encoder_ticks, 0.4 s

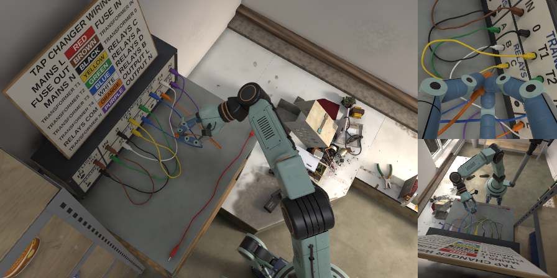R joints 40 12 84 65 78 -26, 561 -150 163, 57 58 -58, 79 -58 21, 3, tips 0 -12 145, 3 1 141, -11 7 145. Torso joints 20. Base. Camera 298 244 1246, 16 -36 -92, -84 -54 7
2502,2179,3001,2790,2939,1753,3,0,-12,145,3,1,141,-11,7,145,20,0,0,2048

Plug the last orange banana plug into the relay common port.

2527,2219,2941,2813,2840,1897,0,-1,2,136,0,-1,139,4,-11,131,20,0,0,2048
